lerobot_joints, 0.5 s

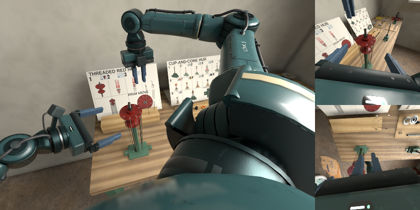R joints 128 75 -123 101 100 -92 53, 411 -424 353, -2 1 -100, -49 -87 0, 22. L joints 79 12 -98 93 -44 20 -75, 372 -209 314, -17 -92 -34, -94 25 -21, 110. Torso joints 485. Base. Head -55 43. Camera 76 -68 659, 42 -60 -68, -82 -57 0
{"right_j1.pos": 127.5, "right_j2.pos": 75.5, "right_j3.pos": -123.1, "right_j4.pos": 101.1, "right_j5.pos": 100.0, "right_j6.pos": -92.5, "right_j7.pos": 52.9, "right_grip.pos": 20, "left_j1.pos": 78.8, "left_j2.pos": 11.9, "left_j3.pos": -97.9, "left_j4.pos": 92.7, "left_j5.pos": -44.3, "left_j6.pos": 20.3, "left_j7.pos": -74.7, "left_grip.pos": 100, "t1.pos": 485.3, "forward.pos": 0.0, "left.pos": 0.0, "turn_left.pos": 0.0, "pan.pos": -55.3, "tilt.pos": 43.0}

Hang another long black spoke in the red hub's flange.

{"right_j1.pos": 121.4, "right_j2.pos": 76.7, "right_j3.pos": -121.2, "right_j4.pos": 89.5, "right_j5.pos": 96.9, "right_j6.pos": -89.3, "right_j7.pos": 104.6, "right_grip.pos": 20, "left_j1.pos": 78.8, "left_j2.pos": 11.8, "left_j3.pos": -97.9, "left_j4.pos": 92.7, "left_j5.pos": -44.3, "left_j6.pos": 20.3, "left_j7.pos": -74.7, "left_grip.pos": 100, "t1.pos": 485.3, "forward.pos": -0.1, "left.pos": -0.1, "turn_left.pos": 0.0, "pan.pos": -55.2, "tilt.pos": 43.0}
